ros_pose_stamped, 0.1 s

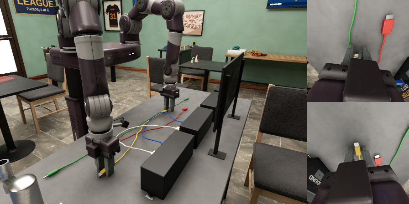R 388 -395 12, 0 0 -100, -100 -2 0, 28. L 351 136 14, 1 0 -100, 97 -24 1, 28. Base. Camera 757 -720 439, -47 80 -38, 86 52 1
right_pose: {position: {x: 0.3883, y: -0.3952, z: 0.0120}, orientation: {x: 0.714, y: -0.700, z: 0.000, w: 0.000}}
right_gripper: {position: 0.0281}
left_pose: {position: {x: 0.3506, y: 0.1361, z: 0.0135}, orientation: {x: 0.787, y: 0.617, z: 0.003, w: 0.002}}
left_gripper: {position: 0.0280}
base: {forward: 0.0000, left: 0.0000, turn_left: 0.000}

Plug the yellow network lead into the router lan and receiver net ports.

right_pose: {position: {x: 0.3886, y: -0.3949, z: 0.0100}, orientation: {x: 0.714, y: -0.700, z: -0.001, w: -0.001}}
right_gripper: {position: 0.0280}
left_pose: {position: {x: 0.3474, y: 0.1236, z: 0.0139}, orientation: {x: 0.787, y: 0.617, z: 0.004, w: 0.003}}
base: {forward: 0.0002, left: 0.0001, turn_left: 0.000}
